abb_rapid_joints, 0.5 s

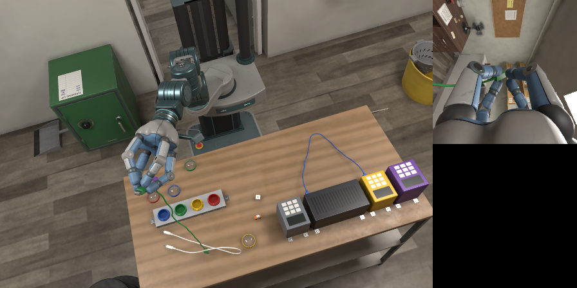R joints 46 -42 16 51 24 20 36, 751 -304 1455, 88 -47 2, -34 -62 71, 19, tips 0 -21 157, 15 0 155, 0 17 155, -21 0 157. Torso joints 555. Base. Camera 1169 -155 2186, -53 4 -84, 26 96 -12
MoveAbsJ [46.5,-41.6,16.0,51.0,24.4,19.9,35.7], vmax, fine, tool0;
g_MoveTo 18.8;
Set_thumb [0.0,-21.2,157.0];
Set_index [14.6,0.0,154.7];
Set_middle [0.0,16.5,154.6];
Set_ring [-21.1,0.0,156.8];
Set_torso [554.7];
Set_base [0.0,0.0,0.0];

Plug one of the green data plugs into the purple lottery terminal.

MoveAbsJ [49.3,-44.2,20.1,60.5,22.7,12.1,41.1], vmax, fine, tool0;
Set_thumb [0.0,-19.3,155.8];
Set_index [17.2,0.0,155.2];
Set_middle [0.0,18.6,155.1];
Set_ring [-18.0,1.0,155.8];
Set_base [-0.1,0.0,0.0];
